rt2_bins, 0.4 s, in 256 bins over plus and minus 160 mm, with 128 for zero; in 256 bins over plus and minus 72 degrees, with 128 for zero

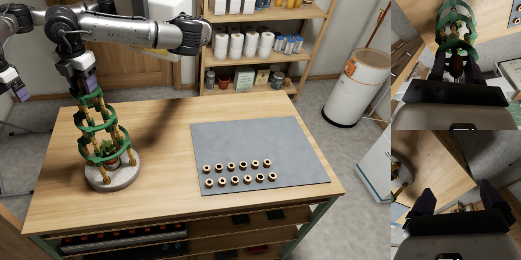R 619 -235 281, 0 0 -100, 0 -100 0, 94. L 605 120 424, 0 1 -100, -6 100 1, 42. Base. Camera 1030 642 882, -63 -26 -73, -40 92 2

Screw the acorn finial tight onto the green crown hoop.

0 128 128 128 128 128 128 0 127 128 152 128 128 128 93 128 128 128
